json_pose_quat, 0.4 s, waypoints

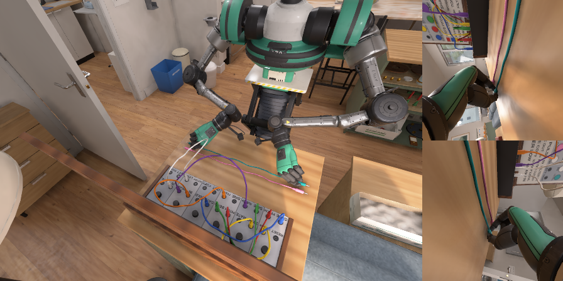R 441 -228 11, 5 -76 -64, 100 -1 8, 0, tips 14 37 123, 16 57 124, 7 45 63, -10 42 56, -22 42 51. L 444 212 12, 7 76 -65, -100 2 -8, 0, tips 13 -37 124, 16 -57 126, 7 -44 66, -10 -40 59, -21 -40 53. Base. Camera 877 145 635, -57 -37 -73, -46 88 -8
{"right": {"position": [0.441, -0.228, 0.011], "rotation": [0.323, 0.655, 0.627, -0.272], "gripper": 0.000, "thumb": [0.014, 0.037, 0.123], "index": [0.016, 0.057, 0.124], "middle": [0.007, 0.045, 0.063], "ring": [-0.010, 0.042, 0.056], "little": [-0.022, 0.042, 0.051]}, "left": {"position": [0.444, 0.212, 0.012], "rotation": [0.324, -0.647, 0.635, 0.268], "gripper": 0.000, "thumb": [0.013, -0.037, 0.124], "index": [0.016, -0.057, 0.126], "middle": [0.007, -0.044, 0.066], "ring": [-0.010, -0.040, 0.059], "little": [-0.021, -0.040, 0.053]}, "base": [0.000, 0.000, 0.000]}

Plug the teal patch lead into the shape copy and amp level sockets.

{"right": {"position": [0.441, -0.227, 0.026], "rotation": [0.311, 0.660, 0.632, -0.261], "thumb": [0.014, 0.039, 0.123], "index": [0.016, 0.055, 0.124], "middle": [0.007, 0.045, 0.064], "ring": [-0.010, 0.043, 0.057], "little": [-0.021, 0.041, 0.052]}, "left": {"position": [0.444, 0.211, 0.026], "rotation": [0.312, -0.654, 0.640, 0.256], "thumb": [0.015, -0.042, 0.123], "index": [0.017, -0.050, 0.124], "middle": [0.007, -0.045, 0.064], "ring": [-0.011, -0.043, 0.057], "little": [-0.021, -0.041, 0.052]}}
